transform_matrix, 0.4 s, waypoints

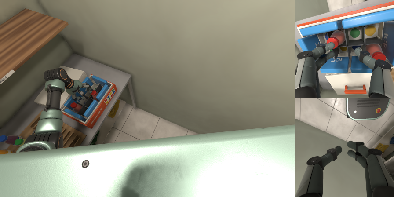R 184 -238 836, 15 0 -99, -1 100 0, 12, tips 0 -15 146, 12 14 147, -12 14 147. L 533 353 955, 11 -13 -99, -71 69 -17, 45, tips 0 32 145, 12 -30 146, -12 -31 146. Base. Camera 115 -6 1668, 44 -4 -90, -10 -100 0
right matrix: -0.989 -0.006 0.147 0.184 -0.005 1.000 0.004 -0.238 -0.147 0.003 -0.989 0.836; gripper: 0.012; thumb: 0.000 -0.015 0.146; index: 0.012 0.014 0.147; middle: -0.012 0.014 0.147
left matrix: -0.698 -0.707 0.113 0.533 -0.716 0.686 -0.125 0.353 0.011 -0.169 -0.986 0.955; gripper: 0.045; thumb: 0.000 0.032 0.145; index: 0.012 -0.030 0.146; middle: -0.012 -0.031 0.146
base: 0.000 0.000 0.000

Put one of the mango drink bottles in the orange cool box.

right matrix: -0.989 -0.006 0.148 0.183 -0.005 1.000 0.003 -0.237 -0.148 0.002 -0.989 0.836
left matrix: -0.649 -0.753 0.107 0.459 -0.761 0.639 -0.110 0.426 0.015 -0.153 -0.988 0.952; thumb: 0.000 0.032 0.146; index: 0.012 -0.031 0.146; middle: -0.012 -0.032 0.146
base: 0.000 0.000 -0.001
